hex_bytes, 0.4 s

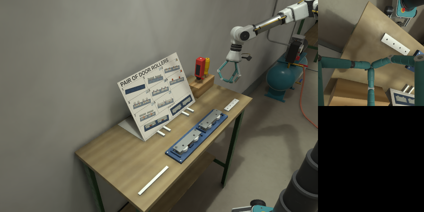R 396 737 1187, -9 96 -25, -64 -25 -73, 4, tips 0 -8 167, 7 4 168, -7 4 167. Base. Camera 801, -1 60 80, 100 1 0

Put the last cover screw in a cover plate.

9D6C589D35409D3BD9FFF800800800800800800800800800800800800
